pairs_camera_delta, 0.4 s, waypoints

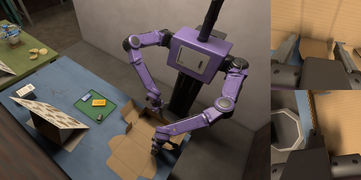R 176 189 1090, 30 79 54, -60 59 -53, 2. L 138 358 968, -2 64 77, 61 -60 52, 89. Base. Camera 1017, 2 -64 -77

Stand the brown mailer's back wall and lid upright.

R: position x=+0 y=+5 z=+5 rotation rx=+0.5 ry=+0.3 rz=+0.0 grip=-2 | L: position x=+18 y=-4 z=+1 rotation rx=+0.2 ry=+0.0 rz=+0.1 grip=-5 | base forward=+0 left=+0 turn_left=+0.0
